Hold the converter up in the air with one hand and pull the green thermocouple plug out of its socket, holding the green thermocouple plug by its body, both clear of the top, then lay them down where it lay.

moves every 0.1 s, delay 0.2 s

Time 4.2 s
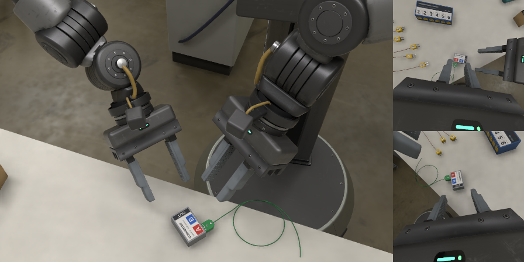C553 R488662340538571441416500445057e414573402 L505642329452582469446500584029e589551339

hold
hold
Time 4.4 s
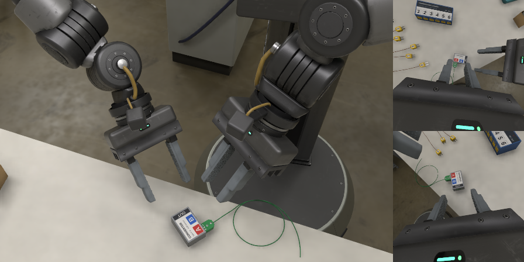C553 R488662340538571441416500446057e414573401 L505642329452582469446500584029e589551339

R504506495e506498487
R508513489e514500473
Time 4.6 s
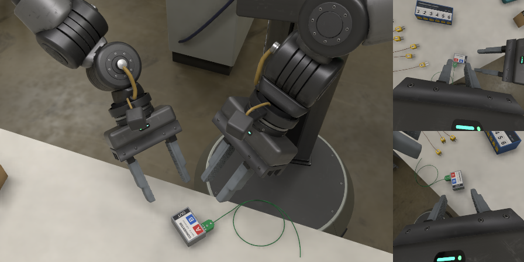C553 R488662340538571441416500446057e414573401 L505642329452582469446500584029e589551339

R511519484e524498459
R512521482e533493451
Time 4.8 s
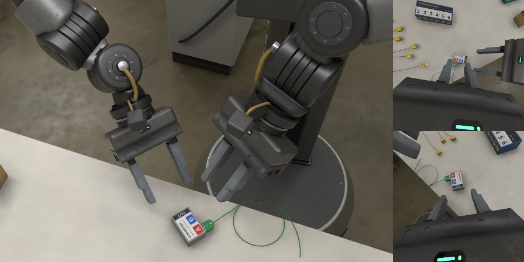C553 R489664338539571441416500446057e417572396 L505642330452582469446500584029e589551339

R509516486499500500500e536488453
R506510491e531489464
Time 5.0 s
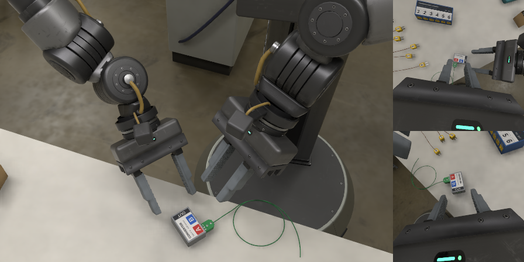C553 R491668334539571441416500445057e422571387 L505642329452582469446500584029e589551339

R502504496e518494481
L500500501
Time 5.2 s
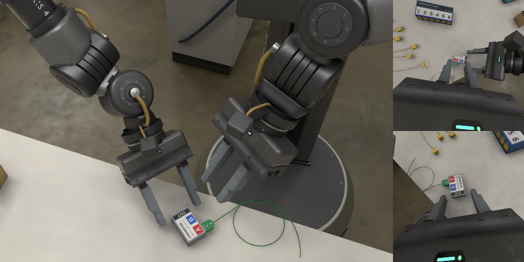C553 R492670333539571441416500445057e426570382 L505642329452582469446500584029e589551339

hold
hold
